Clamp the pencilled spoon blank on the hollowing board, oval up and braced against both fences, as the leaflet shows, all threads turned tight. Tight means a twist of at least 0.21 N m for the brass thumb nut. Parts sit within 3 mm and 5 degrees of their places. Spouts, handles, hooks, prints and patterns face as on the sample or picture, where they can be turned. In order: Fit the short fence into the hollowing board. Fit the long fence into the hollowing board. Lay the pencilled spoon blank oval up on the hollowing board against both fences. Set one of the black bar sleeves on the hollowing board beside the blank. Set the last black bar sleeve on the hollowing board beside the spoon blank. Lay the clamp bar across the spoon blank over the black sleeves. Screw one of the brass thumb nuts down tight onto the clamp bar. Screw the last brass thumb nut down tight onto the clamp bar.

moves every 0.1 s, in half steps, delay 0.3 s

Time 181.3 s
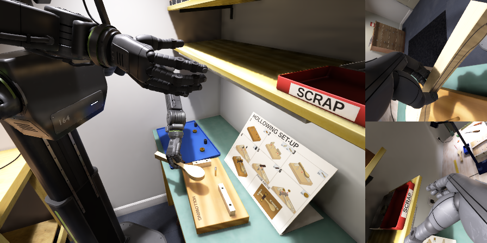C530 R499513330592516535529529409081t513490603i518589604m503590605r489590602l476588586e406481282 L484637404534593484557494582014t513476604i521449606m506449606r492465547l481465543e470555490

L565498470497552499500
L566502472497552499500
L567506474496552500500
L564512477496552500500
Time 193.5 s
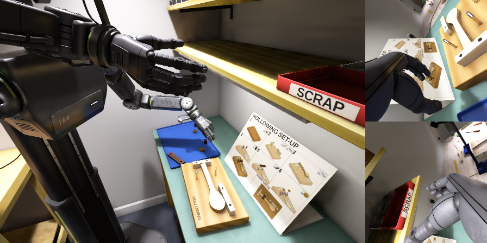C530 R499512330592516535529529409081t513490603i518589604m503590605r489590602l476588586e406481282 L520637452537593496457521588047t513491605i520431606m505431605r492466556l482467550e424590484

L484512612499450503500
L482514612498450501500
L483514614497450499500
L481514615496450500500e477510485
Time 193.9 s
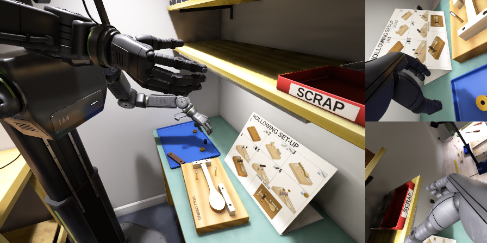C530 R499512330592516535529529409081t513490603i518589604m503590605r489590602l476588586e407481282 L517639469534594508434518573047t513491605i520431606m505431605r492466556l482467550e417588485

L481514615496450500500
L483514614496450500500
L483512614496450500500
L484512612494450502500
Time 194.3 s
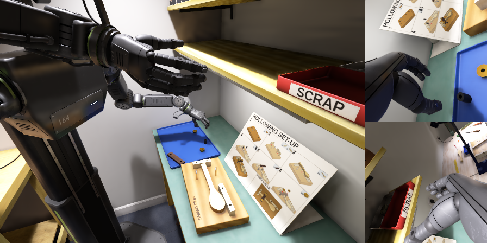C530 R499512330592516535529529409081t513490603i518589604m503590605r489590602l476588586e407481282 L515641487531594514417519552047t513491605i520431606m505431605r492466556l482467550e412589484

L484512612493450505500
L485516609494450507500
L485518609495450509500
L486524607493450509500
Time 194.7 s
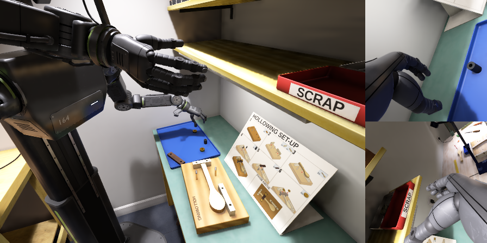C530 R499512330592516535529529409081t513490603i518589604m503590605r489590602l476588586e406481282 L512643506526595519406520527047t513491605i520431606m505431605r492466556l482467550e411590483

L487530602494450511500
L488540595494454511500
L489550582494460511500
L490554562497470508500
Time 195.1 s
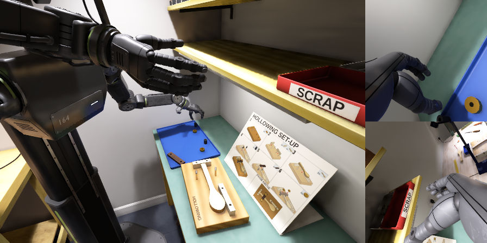C530 R499512330592516535529529409081t513490603i518589604m503590605r489590602l476588586e406481282 L510647523516597521401516500047t513491605i520431606m505431605r492466556l482467550e415590482

L492554540498482505500
L495540521
hold
hold
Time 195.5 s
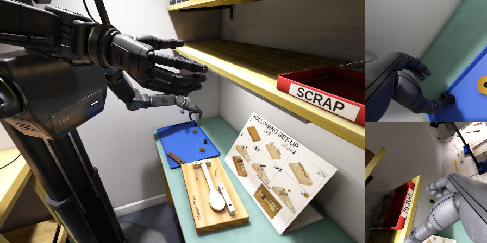C530 R499512330592516535529529409081t513490603i518589604m503590605r489590602l476588586e406481282 L508654536507598519403511479047t513491605i520431606m505431605r492466556l482467550e424590483

hold
hold
hold
hold
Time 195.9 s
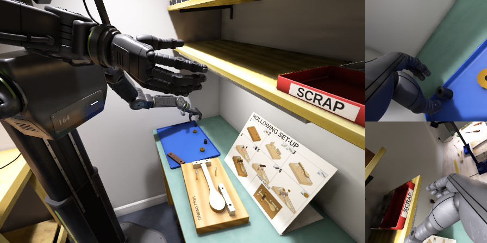C530 R499512330592516535529529409081t513490603i518589604m503590605r489590602l476588586e406481282 L508659538505598520403510477047t513491605i520431606m505431605r492466556l482467550e428590483

hold
L499498498
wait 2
L498510501499498498500t500495500i500505500m500505501
L496524501
L496534500m500505500
L496538500t500496500i500506500m500506500
L497534499t500495500i500506500m500506500
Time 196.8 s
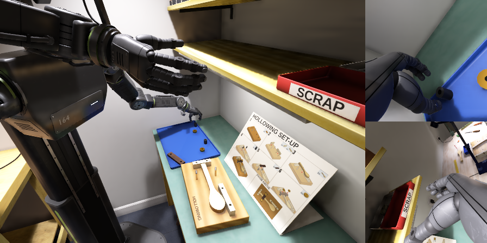C530 R499512330592516535529529409081t513490603i518589604m503590605r489590602l476588586e406481282 L508660538506598519403510477043t513489605i520433606m505433606r492466556l482467550e430590483

L497528499i500506500m500505500
Lt500495500i500507500m500506500
Lt500495500i500507500m500506500
Lt500495500i500507500m500506500
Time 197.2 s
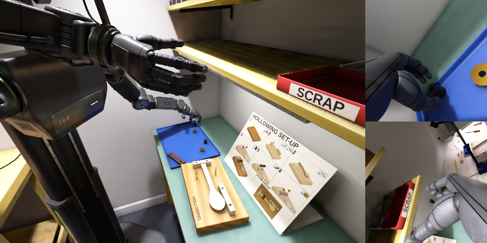C530 R499512330592516535529529409081t513490603i518589604m503590605r489590602l476588586e406481282 L508665538506598519403511476030t513483605i520440606m505440606r492466556l482467550e434589482

Lt500494499i500508499m500506499
Lt500494499i500508499m500501499
Lt500495500i500503499
Lt500497499i499504499m500502499
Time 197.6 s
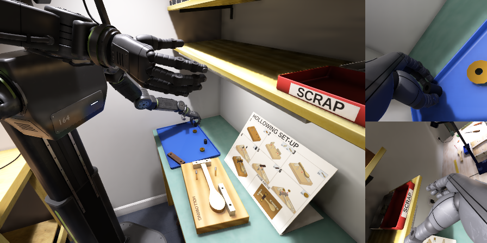C530 R499512330592516535529529409081t513490603i518589604m503590605r489590602l476588586e406481282 L508667538506598519403511476019t513478605i520446606m505447606r492466556l482467550e435589482

Lt501493498i499506498m500505499r500500498l500500499
Lt501489496i498509497m500507498l500500498
Lr500500497
Lt500489497i499509497m500506498l500500498
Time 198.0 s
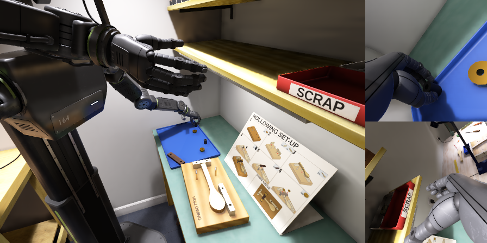C530 R499512330592516535529529409081t513490603i518589604m503590605r489590602l476588586e406481282 L508667538506598519403511476015t513475605i520448606m505447605r492466556l482467550e435589482

Lr500500498l500500498
L496498500r500500498
L495484498r500500498l501500498
L496464495
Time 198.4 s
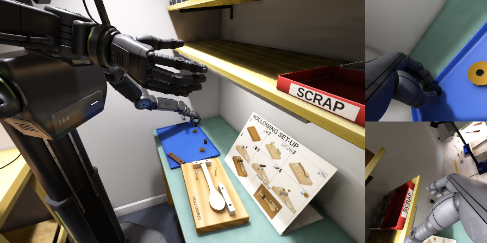C530 R499513330592516535529529409081t513490603i518589604m503590605r489590602l476588586e406481282 L508667538506598519403511476013t513474604i520448606m505449605r492466553l482467548e435589482

L499436486500502500500r500500498l500499498
L501418470500506500500t501490498i499505499r500500498l500500498e436512495
L502412441501518497500t501491498i499504499m500505498r500500498l500500498
L506414412502528495500t502490497r500499498l500499498
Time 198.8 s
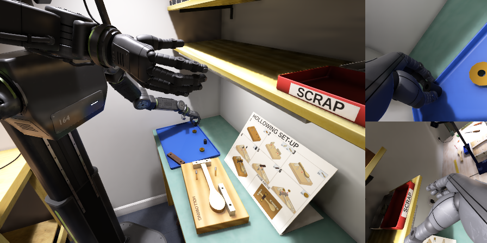C530 R499513330592516535529529409081t513490603i518589604m503590605r489590602l476588586e406481282 L508665538506598519403510476012t513475604i520450605m505449605r492466551l483467546e433589483

L507430383504540494500t502488496i499505498m500506497l500499499
L511446364503546492500
L513462353503550492500m499506497r499499499
L512472347503550492500
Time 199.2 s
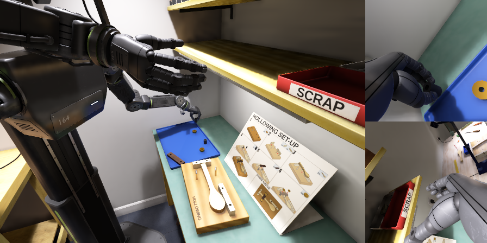C530 R499512330592516535529529409081t513490603i518589604m503590605r489590602l476588586e406481282 L509651528509598520402512486013t513475604i520451606m506449605r492466548l482466543e419592481

L512478345502550493500
L512480345502550493500e480506487
L514482344500550496500e491504488
L514482346499550498500e502504493
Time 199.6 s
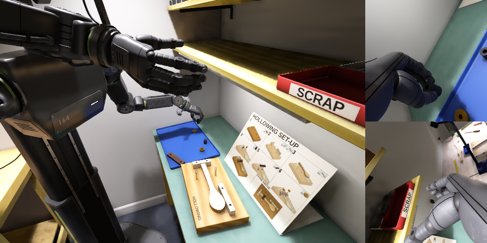C530 R499512330592516535529529409081t513490603i518589604m503590605r489590602l476588586e407481282 L511645509516597519401515508012t513475604i521451605m505449605r491465547l482465543e413593479

L516482345499550498500e514504497
L514482346500552500500e523504499
L514482346499552503500e533504498
L514480346500552504500
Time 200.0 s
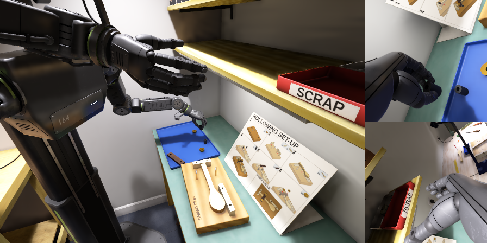C530 R499512330592516535529529409081t513490603i518589604m503590605r489590602l476588586e407481282 L514642485523596516407517534012t513475604i521451605m505449605r491465547l482465543e410593477

L516480345500550504500
L517482347500550506500
L517482347500550506500
L517482347501550508500
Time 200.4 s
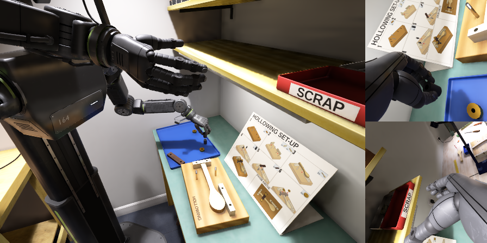C530 R499512330592516535529529409081t513490603i518589604m503590605r489590602l476588586e407481282 L517640461525596509420516557012t513475604i521451605m505449605r491465547l482465543e415594476

L516486350501550508500e587512465
L516492356500548506500e586512455
L513504370500540504500
L512512388499530503500
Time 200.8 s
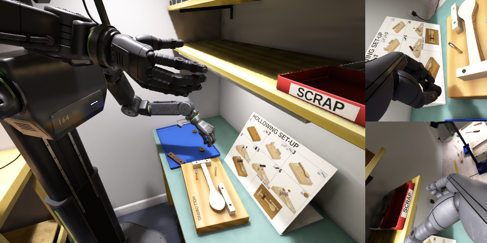C530 R499512330592516535529529409081t513490603i518589604m503590605r489590602l476588586e407481282 L520637437524597503437513576012t513475604i521451605m505449605r491465547l482465543e425595474

L506524418499520503500
L505530447
L502526471
Lt502490497r500499500
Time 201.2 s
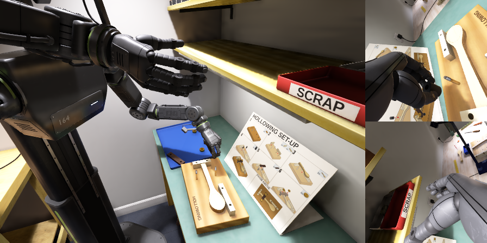C530 R499513329592516535529529409081t513490603i518589604m503590605r489590602l476588586e406481282 L522638414520598499456510589012t513475604i521451605m505449605r491465547l482465543e438598465

Lt501492498i499504499m500504498
hold
hold
hold
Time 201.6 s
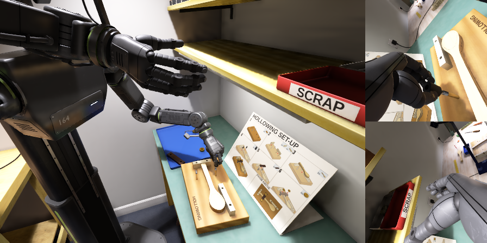C530 R499512329592516535529529409081t513490603i518589604m503590605r489590602l476588586e406481282 L523641409520598498459510591012t513475604i521451605m505449605r491465547l482465543e440598463

hold
hold
L497498503
hold
hold
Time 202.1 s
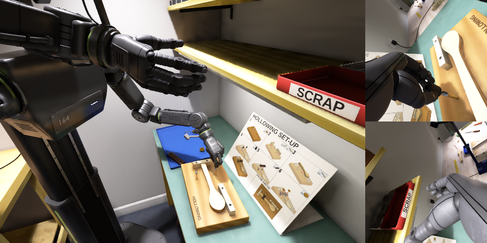C530 R499512329592516535529529409081t513490603i518589604m503590605r489590602l476588586e406481282 L523642409520598498459510591013t513475604i521450606m505449605r491464547l482465543e440598463

hold
hold
L498498501498500505500
L500498500495500515500
L501500502495500519500
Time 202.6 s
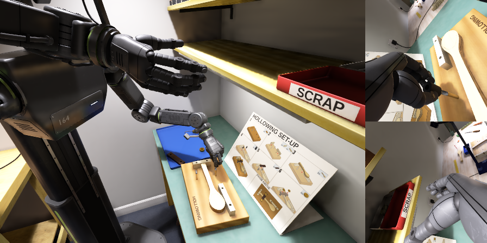C530 R499512329592516535529529409081t513490603i518589604m503590605r489590602l476588586e406481282 L523642409520598498459510591013t513475604i521450606m505449605r491464547l482465543e440598463

L501504502495500515500
L498508501
L498510501
L496514500
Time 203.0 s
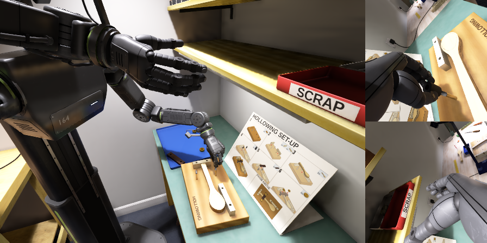C530 R499512329592516535529529409081t513490603i518589604m503590605r489590602l476588586e406481282 L523642409513599496459509591013t513475604i521450606m505449605r491464547l482465543e442598463

L496514500
L498514501
L498514501
L498514501
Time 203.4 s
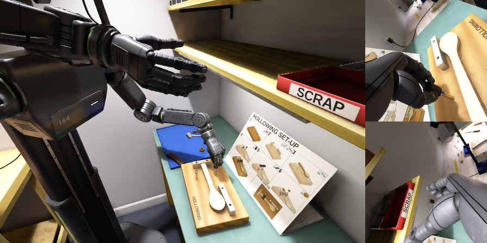C530 R499512329592516535529529409081t513490603i518589604m503590605r489590602l476588586e406481282 L523644409511599495458510590013t513475604i521450606m505449605r491464547l482465543e443598462

L498514501
L498514501
L498514501
L498514501
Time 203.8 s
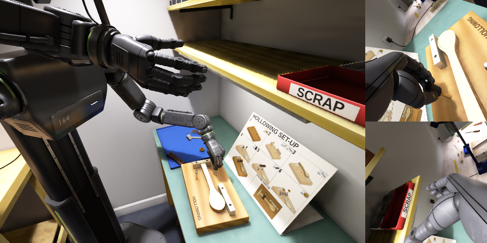C530 R499512329592516535529529409081t513490603i518589604m503590605r489590602l476588586e406481282 L523646409511599495458510590013t513475604i521450606m505449605r491464547l482465543e443598462

L498514501
L498514501
L497516499
L497514499
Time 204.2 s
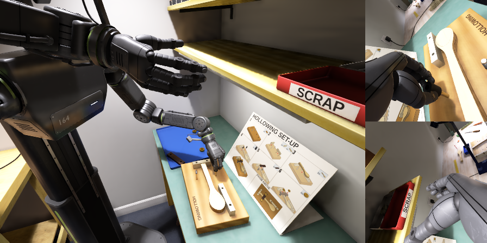C530 R499512329592516535529529409081t513490603i518589604m503590605r489590602l476588586e406481282 L523649409511599495458510590013t513475604i521450606m505449605r491464547l482465543e443598461

L497514499
L498514501
L498514501
L498514501
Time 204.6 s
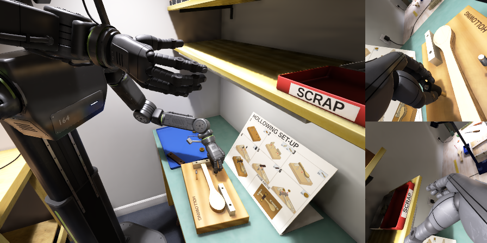C530 R499512329592516535529529409081t513490603i518589604m503590605r489590602l476588586e406481282 L523651409511599495458509590013t513475604i521450606m505449605r491464547l482465543e443599461

L498514501
L498514501
L497514499
L497514499
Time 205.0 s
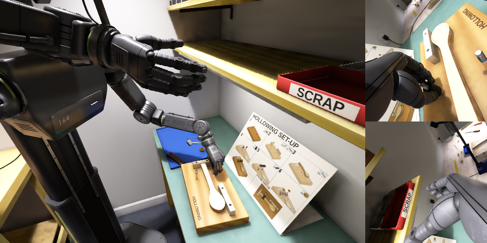C530 R499512329592516535529529409081t513490603i518589604m503590605r489590602l476588586e406481282 L523654409511599495458509590013t513475604i521450606m505449605r491464547l482465543e443599460

L498514501
L498512501
hold
hold
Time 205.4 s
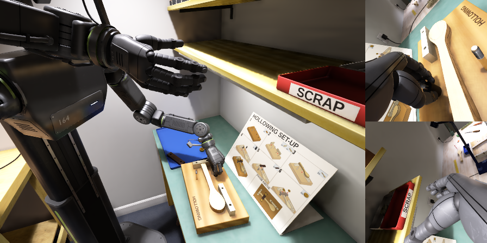C530 R499512329592516535529529409081t513490603i518589604m503590605r489590602l476588586e406481282 L523656409511599495458509590013t513475604i521450606m505449605r491464547l482465543e443599459

L498502501t500490498
Lt500489497m500505499
Lt501488496i498505498m500505498
Lt501487496m500506498
L498500501
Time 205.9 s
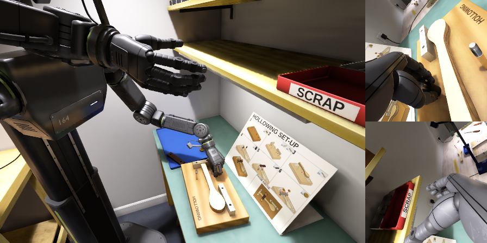C530 R499512329592516535529529409081t513490603i518589604m503590605r489590602l476588586e406481282 L523657409511599495458510590013t513475604i521451605m505449604r491464547l482465543e443599459

Lt501488497
hold
hold
L498498501
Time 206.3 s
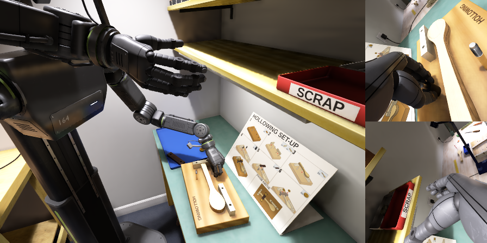C530 R499512329592516535529529409081t513490603i518589604m503590605r489590602l476588586e406481282 L523657409511599495458510590012t513475604i519450605m505449605r491464547l482465543e443599459

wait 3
L498500501t501491497i500504499m500504498
Lt500497500i500501500m500501500
L498502501t500501500i500499500m500499500
Lt500502500i499499500m500499500
Lt500502500i499498500m500498500
Lt500502500i500497500m500498500
Lt500506500i500492500m500493500r500500501l500500501
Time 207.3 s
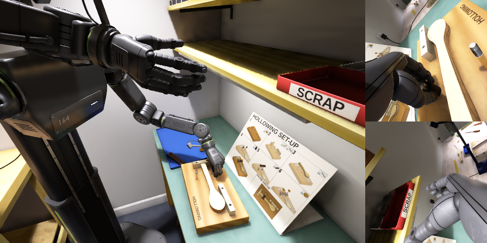C530 R499512329592516535529529409081t513490603i518589604m503590605r489590602l476588586e406481282 L523657409511599495458509590015t513476605i520449606m505448605r491464547l482465543e443599459

Lt500511500i500487500m500488500r500502503l500501503
Lt500513500i500485500m500486500r500503504
Lt500509500r500502506l500501504
Lt500504500
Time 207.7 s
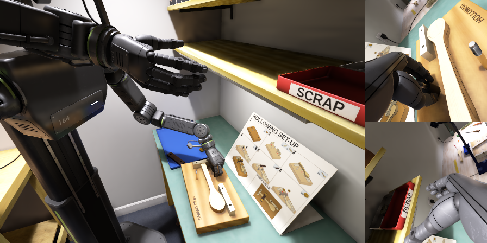C530 R499512329592516535529529409081t513490603i518589604m503590605r489590602l476588586e406481282 L523658409511599495458509590020t512479605i519446606m505445605r491464547l482465543e443599459

Lm500498500l500500502
Lr500500502l500500501
Ll501500501
hold
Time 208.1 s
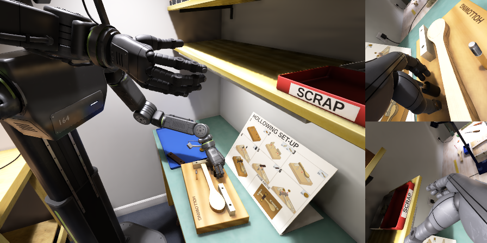C530 R499512329592516535529529409081t513490603i518589604m503590605r489590602l476588586e406481282 L523657409511599495458509590046t512490605i519431606m505432605r491467553l482467547e443599459

L498498501l501500501
L498492501
L498472501
L499450503l500501501
L499424509
L496414523
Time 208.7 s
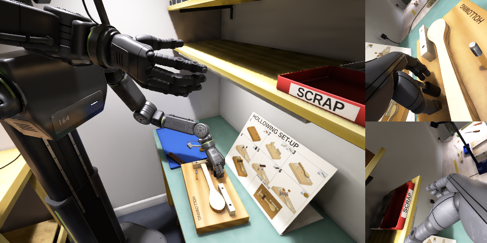C530 R499512329592516535529529409081t513490603i518589604m503590605r489590602l476588586e406481282 L523657409511599495458509590047t512490605i519431606m505431605r491467555l482467549e443599459

L494426561502498493500
L491448596504498488500
L489474625505496481500
L489490636508496476500e444476570
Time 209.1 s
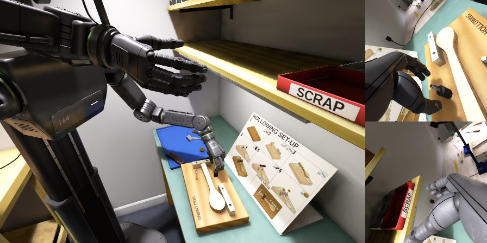C530 R499512329592516535529529409081t513490603i518589604m503590605r489590602l476588586e406481282 L523646411511599495458509590047t512490605i519431606m505431605r491467555l482468550e443598463

L489504640510496477500e443476561
L489510642512496480500
L491514641512494487500
L491514641511494496500
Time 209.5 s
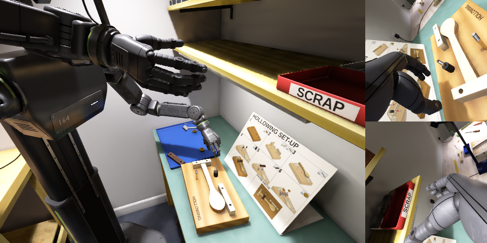C530 R499512330592516535529529409081t513490603i518589604m503590605r489590602l476588586e406481282 L522642430522598498457511590047t512490605i519431606m505431605r491467555l482468550e436594474

L493516640510494504500
L493518640508494510500
L495524640506496515500
L495532633505496517500
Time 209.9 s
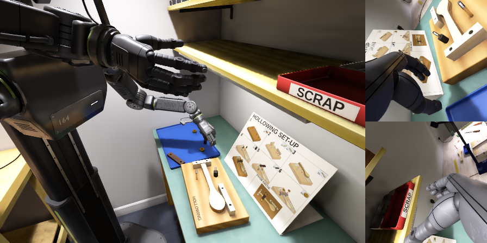C530 R499512329592516535529529409081t513490603i518589604m503590605r489590602l476588586e406481282 L521644455527596505455508589047t512490605i519431606m505431605r491467555l482468550e429588484

L494542616502496516500
L494550595503496512500
L496556566501496508500
L497552540
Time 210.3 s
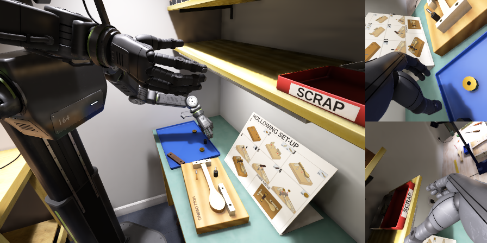C530 R499512330592516535529529409081t513490603i518589604m503590605r489590602l476588586e406481282 L520648474520598507453503588047t512490605i519431606m505431605r491467555l482468550e431585488

L497536519
L496520506503500501500
hold
hold
